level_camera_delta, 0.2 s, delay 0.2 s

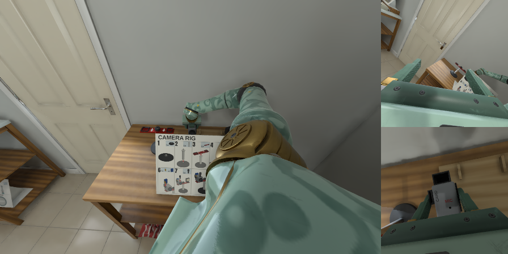R 8 519 662, 0 89 46, 100 0 0, 63. L -415 303 -154, -27 7 96, 86 -42 28, 110. Base. Head -63 38. Camera 647, 0 62 79, 100 0 0

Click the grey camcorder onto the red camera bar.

R437435505498508500490 L500500500 B500500500 E501500
